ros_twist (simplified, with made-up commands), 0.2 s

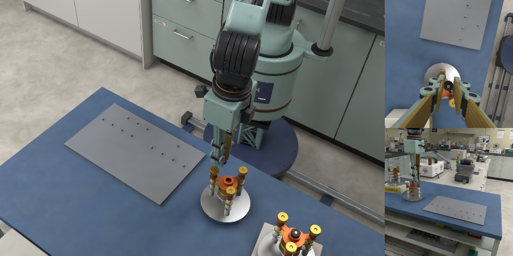R 809 21 1041, -1 -2 -100, -98 20 1, 20. Base. Camera 1555 172 1939, -65 -21 -73, -34 94 4

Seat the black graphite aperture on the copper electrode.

twist: {linear: {x: 0.063, y: 0.084, z: -0.023}, angular: {x: 0.02, y: -0.02, z: 0.18}}
gripper: {position: 0.000}
cmd_vel: {linear: {x: 0.000, y: 0.000}, angular: {z: 0.00}}
